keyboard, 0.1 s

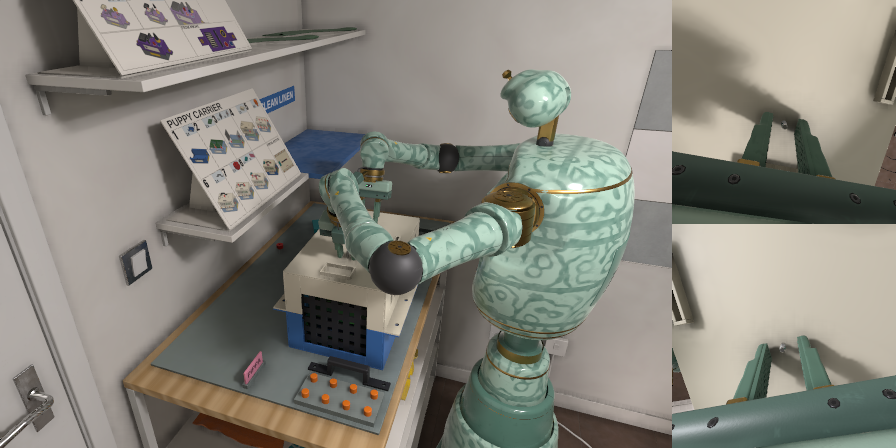R 84 583 1173, -8 97 -24, -94 0 33, 31. L 20 584 996, 9 96 26, 94 0 -33, 26. Base. Camera 1728, -1 45 89, 100 1 0

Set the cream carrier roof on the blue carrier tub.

R> z5 L> z10
